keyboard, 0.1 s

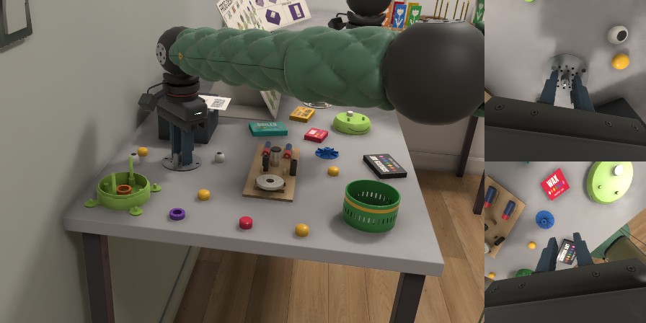R 247 355 1019, 0 100 0, 72 0 70, 28. L -100 458 929, 0 100 -1, -62 0 79, 25. Camera 474, 2 45 89, 100 -4 0

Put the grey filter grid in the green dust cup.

L> x25
